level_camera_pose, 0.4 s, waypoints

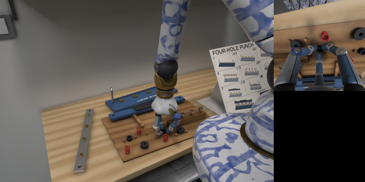R 84 464 600, 0 100 1, -98 -1 21, 15, tips 0 -16 146, 14 8 147, -13 7 146. Base. Camera 488, -2 44 90, 100 4 0
R521616400500600501402499521015t500500500i500500500m500500500 B500500500

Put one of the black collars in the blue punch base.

R521615400500600501402500520001t500512494i484491491m515492491
